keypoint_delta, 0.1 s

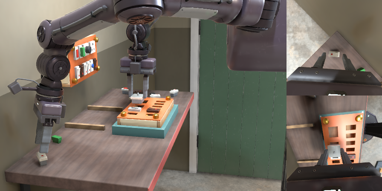R -26 332 1165, -4 100 0, 97 4 -25, 39. L -274 376 867, -21 97 -10, -43 0 90, 54. Base. Camera 432, -1 28 96, 100 3 0

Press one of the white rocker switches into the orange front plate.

R500500500539501490463498510 L498502500499499498501499499 B500500500
